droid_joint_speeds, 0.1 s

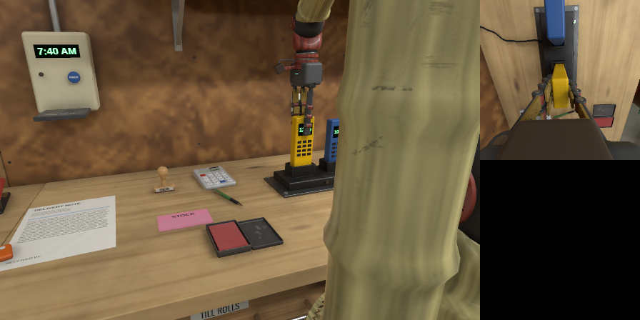R joints 15 21 23 73 0 63 75, 667 -171 182, -1 0 -100, -100 0 1, 28. Torso joints 245. Camera -106 278 373, 90 -30 -31, -32 -95 -1

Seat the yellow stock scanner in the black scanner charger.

[-0.01, 0.04, 0.04, 0.01, 0.00, -0.10, 0.01, 1.00, 0.000]
